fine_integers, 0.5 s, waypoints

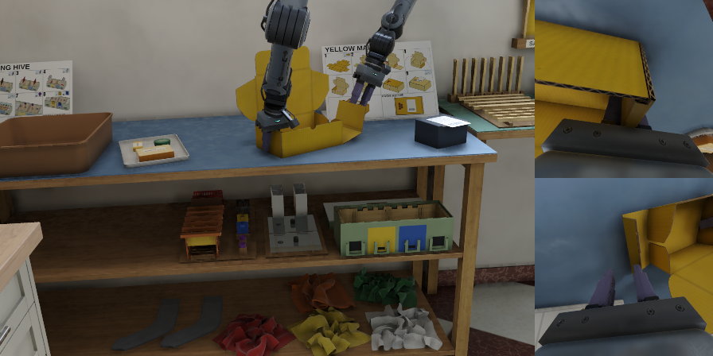R 244 -194 965, 20 37 -91, 26 87 41, 34. L 343 156 882, 32 -9 -94, 28 96 1, 14. Base. Camera -826 1374 1392, 65 -67 -34, -73 -68 -5
24445,-19351,96524,4511,29028,6086,3440,34304,15630,88168,3930,27760,-601,1368,0,0,0

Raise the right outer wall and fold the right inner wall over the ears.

26009,-13486,95818,4590,26983,9956,7440,34170,15374,87567,3904,27644,-682,996,13,-7,-3
